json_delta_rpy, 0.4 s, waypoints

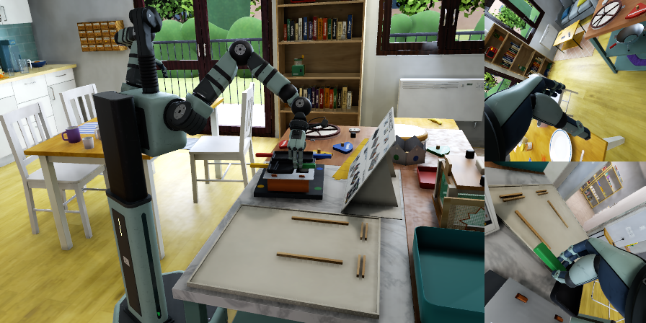R 257 -564 1002, -1 2 -100, -87 -48 0, 13, tips 13 24 104, 20 49 106, 5 50 106, -9 35 47. L 346 423 1201, 0 0 -100, -100 0 0, 81, tips 13 10 103, 18 -89 104, 3 -89 105, -11 -90 102. Base. Camera -741 -1392 1518, 62 70 -36, 73 -68 -5

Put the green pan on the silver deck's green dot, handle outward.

{"right": {"position": {"x": 115.5, "y": 22.0, "z": -5.6}, "rotation": {"roll": 0.8, "pitch": 0.3, "yaw": 5.3}, "grip": 0.00, "thumb": {"thumb_x": 2.2, "thumb_y": 20.7, "thumb_z": -7.0}, "index": {"index_x": -2.2, "index_y": -10.6, "index_z": -3.9}, "middle": {"middle_x": -0.6, "middle_y": -9.7, "middle_z": -4.5}, "ring": {"ring_x": 0.0, "ring_y": 0.0, "ring_z": -0.1}}, "left": {"position": {"x": 0.0, "y": 0.1, "z": -0.1}, "rotation": {"roll": -0.1, "pitch": 0.0, "yaw": 0.0}}, "base": {"forward": -0.1, "left": 0.0, "turn_left": 0.0}}
